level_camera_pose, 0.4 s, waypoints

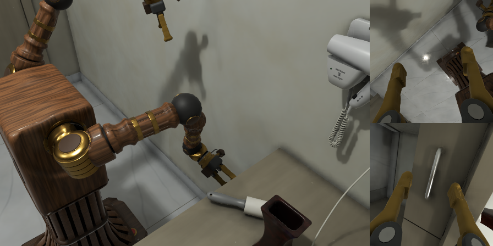R 181 937 755, 72 43 -54, 27 -90 -34, 67. L -71 505 1124, 25 97 6, 23 0 -97, 100. Camera 996, 0 65 76, 100 0 0
R545734439572543446527410466067 L482626531525597506523500403100

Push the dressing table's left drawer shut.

R534729449572543446527410466081
